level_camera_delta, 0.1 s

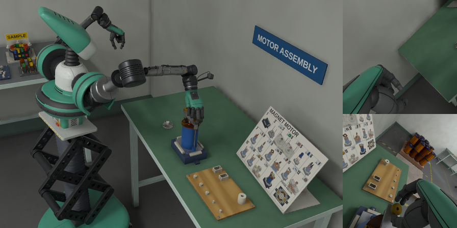R 147 925 1399, 0 100 0, 28 0 -96, 28, tips 15 25 124, 23 68 126, 6 69 126, -10 41 63, -22 40 58. L -276 822 1971, -1 100 -1, -97 -1 -26, 8, tips 15 -31 124, 15 -63 126, 7 -44 74, -10 -40 66, -22 -39 59. Base. Camera 1161, 2 54 84, 100 -3 0

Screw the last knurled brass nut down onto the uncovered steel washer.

R501501502500443500501t500500500i500500500m500500500r500500501l500500500 L500500499500500500499t500500500i500501499m500500500r500500500l500500499 B500500500
